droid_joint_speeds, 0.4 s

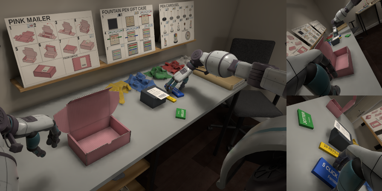R joints 83 53 -61 41 115 -70 -106, 812 -617 23, 25 -7 -97, 26 97 0, 73, tips 21 11 153, 30 104 155, 6 104 155. L joints 59 54 -26 98 98 -76 -49, 691 304 180, 6 -16 -98, -29 94 -17, 24, tips 21 -36 153, 30 -80 154, 6 -81 154. Torso joints 476. Base. Camera 109 525 763, 55 -65 -52, -72 -69 10

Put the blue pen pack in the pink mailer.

[0.00, 0.00, 0.00, 0.00, 0.00, 0.00, 0.00, 0.50, 0.000, 0.014, 0.000, 0.000, -0.013, -0.002, 0.000, -0.020, 0.000, 0.00, 0.00, 0.00, 0.00, 0.00, 0.00, 0.00, 0.80, 0.000, 0.000, 0.000, 0.000, 0.000, 0.000, 0.000, 0.000, 0.000, 0.000, 0.000, 0.000, 0.000]
